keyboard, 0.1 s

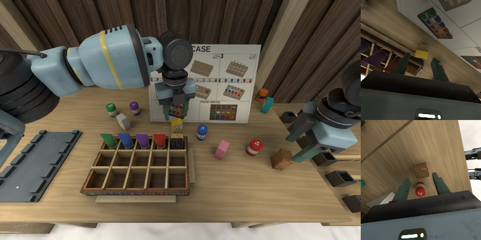R 322 321 191, 0 100 0, -29 0 -96, 57. L -16 320 325, -1 100 -1, 95 1 33, 55. Base. Head 0 47. Camera 423, 0 73 68, 100 0 0

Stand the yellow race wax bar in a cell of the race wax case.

L> f1
